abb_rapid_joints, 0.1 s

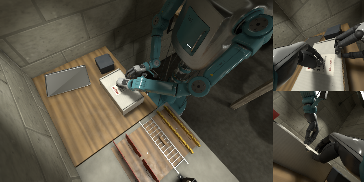R joints 29 7 -89 57 105 67 -49, 480 -6 85, 80 14 -59, 59 6 81, 15, tips 15 32 124, 21 61 125, 4 62 126. L joints 50 21 -74 60 72 -26 -6, 540 52 95, -2 -25 -97, -79 59 -14, 0, tips 15 -44 124, 22 -55 125, 4 -48 124. Torso joints 443. Base. Camera 665 520 899, -22 -44 -87, -94 33 6
T_ROB_R: MoveAbsJ [29.4,7.0,-89.3,57.0,104.8,66.5,-49.4], vmax, fine, tool0;
T_ROB_R: g_MoveTo 14.8;
T_ROB_R: Set_thumb [14.8,31.8,124.3];
T_ROB_R: Set_index [21.1,61.5,124.9];
T_ROB_R: Set_middle [4.3,61.6,125.6];
T_ROB_L: MoveAbsJ [50.5,20.6,-74.2,60.3,72.3,-25.7,-5.6], vmax, fine, tool0;
T_ROB_L: g_MoveTo 0.0;
T_ROB_L: Set_thumb [15.4,-44.3,123.7];
T_ROB_L: Set_index [21.8,-54.6,125.3];
T_ROB_L: Set_middle [3.7,-47.7,123.8];
Set_torso [443.1];
Set_base [0.0,0.0,0.0];

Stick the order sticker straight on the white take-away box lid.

T_ROB_R: MoveAbsJ [29.4,6.9,-89.3,56.8,104.8,66.5,-49.3], vmax, fine, tool0;
T_ROB_R: Set_thumb [15.3,32.3,123.9];
T_ROB_R: Set_index [21.1,61.7,125.0];
T_ROB_R: Set_middle [4.3,61.8,125.7];
T_ROB_L: MoveAbsJ [48.0,22.9,-74.6,67.6,62.3,-26.1,5.1], vmax, fine, tool0;
T_ROB_L: g_MoveTo 0.1;
T_ROB_L: Set_thumb [15.5,-45.6,122.5];
T_ROB_L: Set_index [21.3,-53.4,124.5];
T_ROB_L: Set_middle [3.7,-49.7,124.7];
